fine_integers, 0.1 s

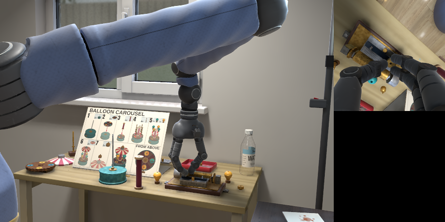R 761 -320 71, 1 1 -100, -65 76 0, 5, tips 0 -15 175, 15 12 176, -15 13 178. Camera -419 -803 446, 89 43 -14, 43 -90 2
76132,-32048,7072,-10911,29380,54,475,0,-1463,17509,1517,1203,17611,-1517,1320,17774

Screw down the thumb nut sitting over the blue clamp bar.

76013,-32024,6932,-5113,30976,153,0,0,-1263,17509,1517,1302,17711,-1517,920,17674
